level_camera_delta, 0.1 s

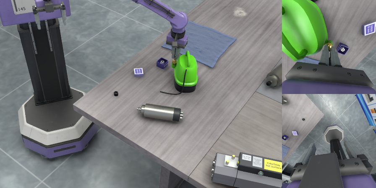R -354 851 1284, 0 100 0, -95 0 -31, 94. L 192 1141 1447, 0 100 0, -91 0 41, 9. Camera 2007, 1 70 72, 100 -2 0

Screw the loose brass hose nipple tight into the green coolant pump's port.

R501500500 L500502499500500500491
